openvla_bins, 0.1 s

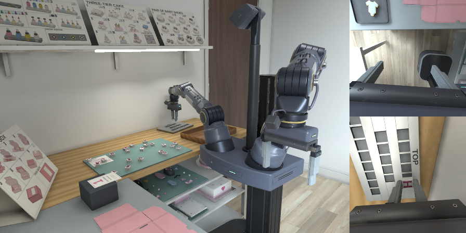R 0 15 1964, 3 97 24, -76 -13 64, 25. L 285 137 613, 4 97 24, -56 -17 81, 110. Base. Camera 1339, -4 -97 -23

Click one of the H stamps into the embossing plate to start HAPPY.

128 134 129 128 128 128 0 128 128 128 128 128 128 255 128 128 128
